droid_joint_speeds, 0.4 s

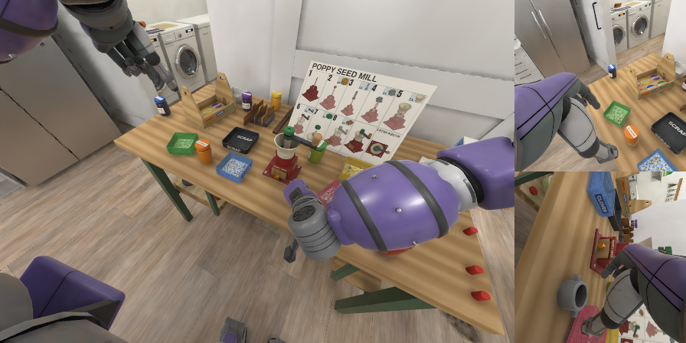R joints 114 15 -130 126 17 -84 70, 436 -29 64, 52 -44 -73, 65 76 0, 51, tips 15 1 125, 15 92 125, 6 43 75, -10 40 66. L joints 127 73 -75 129 70 -115 119, 428 329 357, 32 -13 -94, -36 -93 0, 44, tips 15 -6 124, 15 -87 125, 6 -44 74, -10 -40 66. Torso joints 474. Base. Head 18 49. Camera 138 24 500, 62 21 -76, 31 -95 0

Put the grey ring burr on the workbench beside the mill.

[-0.35, 0.11, 0.09, -0.15, -0.26, -0.02, -0.18, 0.57, 0.000, 0.014, 0.000, 0.000, -0.021, 0.000, 0.000, 0.000, 0.000, 0.000, 0.000, 0.000, -0.01, 0.00, 0.00, 0.00, 0.00, 0.01, 0.00, 0.54, 0.000, 0.000, 0.000, 0.000, 0.000, 0.000, 0.000, 0.000, 0.000, 0.000, 0.000, 0.000, 0.002, 0.000, 0.000, 0.000, 0.00, 0.00]
